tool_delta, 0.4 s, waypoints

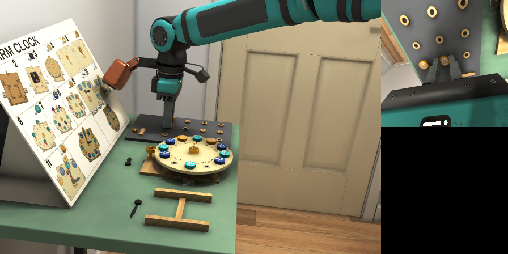R -32 411 1007, 0 100 0, -12 0 -99, 21. Camera 439, 2 39 92, 100 -6 0

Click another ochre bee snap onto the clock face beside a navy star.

R500501487500500500479
